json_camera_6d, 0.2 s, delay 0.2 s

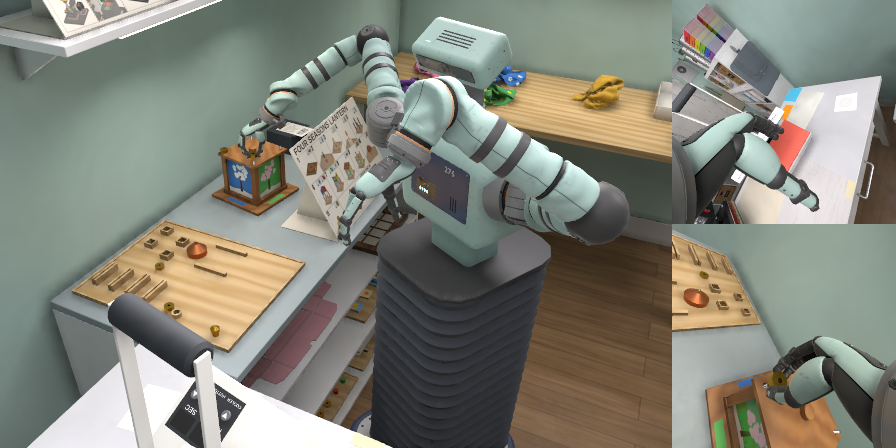R -244 -208 1844, 0 84 55, -100 -2 3, 17, tips 12 24 105, 20 54 106, 5 55 105. L 53 2 947, 0 83 55, 83 -30 46, 81, tips 13 10 103, 18 -89 104, 3 -90 105. Base. Camera 1036, 0 -83 -55
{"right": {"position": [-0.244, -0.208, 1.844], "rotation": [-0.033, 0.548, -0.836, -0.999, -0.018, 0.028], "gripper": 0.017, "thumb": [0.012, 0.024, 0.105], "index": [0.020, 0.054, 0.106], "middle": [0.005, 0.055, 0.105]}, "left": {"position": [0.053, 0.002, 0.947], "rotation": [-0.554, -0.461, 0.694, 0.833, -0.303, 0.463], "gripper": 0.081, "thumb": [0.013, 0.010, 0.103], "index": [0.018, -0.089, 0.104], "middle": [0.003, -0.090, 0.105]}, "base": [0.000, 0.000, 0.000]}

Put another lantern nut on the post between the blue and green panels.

{"right": {"position": [-0.245, -0.205, 1.845], "rotation": [-0.034, 0.548, -0.836, -0.999, -0.018, 0.029], "gripper": 0.002, "thumb": [0.013, 0.034, 0.102], "index": [0.019, 0.050, 0.105], "middle": [0.005, 0.049, 0.103]}, "left": {"position": [0.053, 0.002, 0.946], "rotation": [-0.554, -0.461, 0.693, 0.833, -0.302, 0.464], "gripper": 0.081, "thumb": [0.013, 0.010, 0.103], "index": [0.018, -0.089, 0.104], "middle": [0.003, -0.090, 0.105]}, "base": [0.000, 0.000, 0.000]}
